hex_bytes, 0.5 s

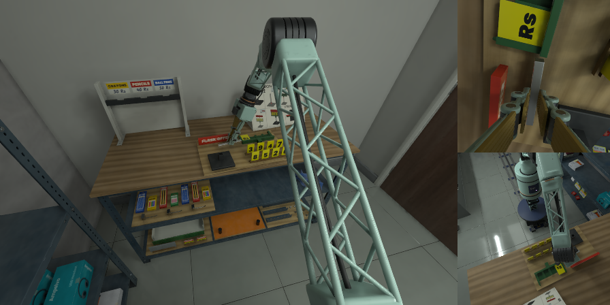R 14 657 932, -34 93 -13, 36 0 -93, 15. Base. Camera 710, 0 63 78, 100 0 0

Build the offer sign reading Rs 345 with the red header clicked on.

6738B460E7DEBCE83AFFF800800800
